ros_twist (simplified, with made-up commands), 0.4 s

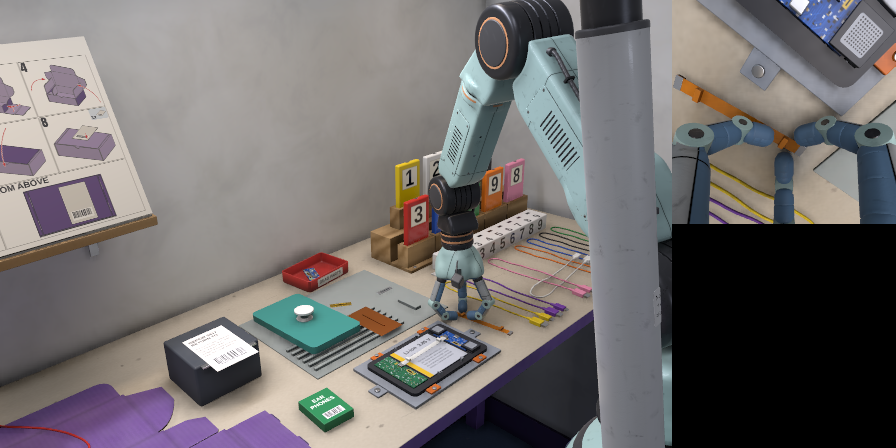R 370 -173 800, -11 0 -99, 99 9 -11, 22, tips 0 -19 132, 16 9 133, -17 10 132. Base. Camera -254 700 1426, 69 -62 -37, -68 -73 -5

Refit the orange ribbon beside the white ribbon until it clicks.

twist: {linear: {x: 0.000, y: 0.000, z: 0.000}, angular: {x: 0.00, y: 0.00, z: 0.00}}
gripper: {position: 0.012}
thumb: {thumb_x: 0.000, thumb_y: 0.014, thumb_z: -0.001}
index: {index_x: -0.011, index_y: -0.005, index_z: -0.001}
middle: {middle_x: 0.011, middle_y: -0.009, middle_z: 0.000}
cmd_vel: {linear: {x: 0.000, y: 0.000}, angular: {z: 0.000}}
